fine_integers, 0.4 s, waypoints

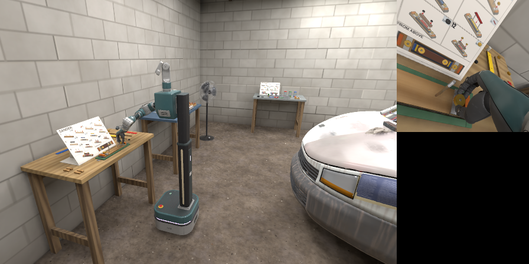R 455 159 46, -2 1 -100, 97 -23 -2, 19, tips 13 29 124, 24 63 125, 6 63 125, -9 40 60, -21 40 54. Base. Camera -758 1650 768, 29 -90 -33, -95 -31 0
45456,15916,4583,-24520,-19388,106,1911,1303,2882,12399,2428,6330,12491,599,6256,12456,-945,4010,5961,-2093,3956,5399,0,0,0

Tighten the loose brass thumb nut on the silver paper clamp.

45452,16122,4542,-30047,-9064,198,396,1800,4980,11796,2225,5417,12204,593,5504,12160,-1043,4107,5710,-2076,3975,5246,8,4,0
